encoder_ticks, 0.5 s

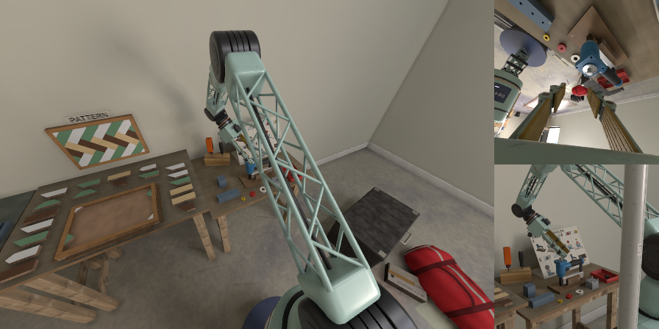R joints -5 56 79 -28 82 -27, 793 -84 242, -48 -50 -72, 72 -70 1, 59. Torso joints 150. Base. Head -18 41. Camera 60 184 867, 72 -23 -66, -30 -95 0
1987,2683,2947,1735,2981,1740,59,150,0,0,2048,1846,2517

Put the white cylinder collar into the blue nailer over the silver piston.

2065,2603,3057,1872,2804,1779,59,150,0,0,2048,1845,2516
